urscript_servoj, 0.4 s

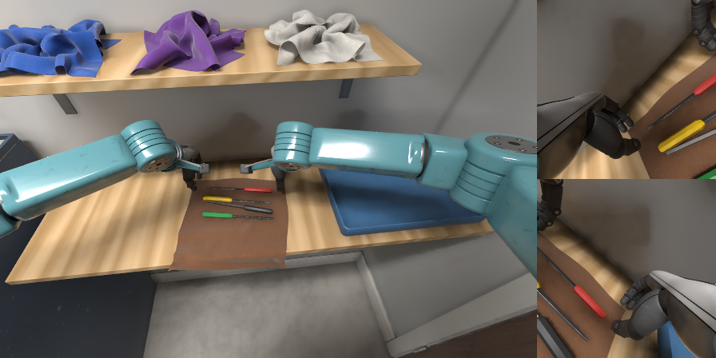R joints 83 25 -89 94 39 -79 81, 578 -85 30, -1 0 -100, 99 -11 -1, 31, tips 15 24 124, 21 70 125, 4 70 125. L joints 79 32 -81 92 41 -68 59, 602 129 30, -1 1 -100, -99 10 1, 23, tips 15 -28 125, 22 -66 125, 4 -66 125. Torso joints 257. Base. Camera 167 -9 490, 67 -8 -74, -12 -99 0
servoj([1.4528, 0.4281, -1.5449, 1.6461, 0.6751, -1.3735, 1.4179]) # right
rq_move(173) # right
set_thumb([0.015, 0.024, 0.124]) # right
set_index([0.021, 0.070, 0.125]) # right
set_middle([0.004, 0.070, 0.125]) # right
servoj([1.3723, 0.5607, -1.4058, 1.6085, 0.7231, -1.1896, 1.0322]) # left
rq_move(193) # left
set_thumb([0.015, -0.028, 0.125]) # left
set_index([0.022, -0.066, 0.125]) # left
set_middle([0.004, -0.066, 0.125]) # left
set_torso([0.257])
set_base([0.000, 0.000, 0.0000])

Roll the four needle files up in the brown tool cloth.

servoj([1.4301, 0.4253, -1.5533, 1.6373, 0.6511, -1.3585, 1.4268]) # right
rq_move(171) # right
set_thumb([0.015, 0.023, 0.124]) # right
servoj([1.3531, 0.5418, -1.4121, 1.5811, 0.7013, -1.1707, 1.0374]) # left
rq_move(172) # left
set_thumb([0.015, -0.024, 0.125]) # left
set_index([0.022, -0.070, 0.125]) # left
set_middle([0.004, -0.070, 0.125]) # left
set_base([0.000, 0.000, 0.0001])
